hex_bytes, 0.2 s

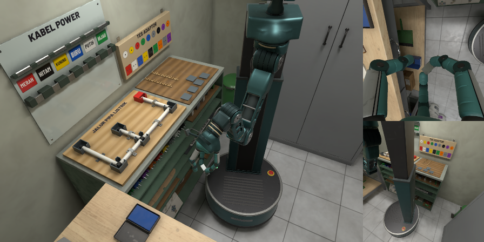R 32 831 616, -23 94 -26, 83 33 46, 34, tips 0 -30 152, 20 11 151, -20 12 152. Base. Camera 1823, -4 68 73, 100 6 0

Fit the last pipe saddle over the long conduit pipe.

8037FD800800800800DED8008008008008008008008008008E87F46A7
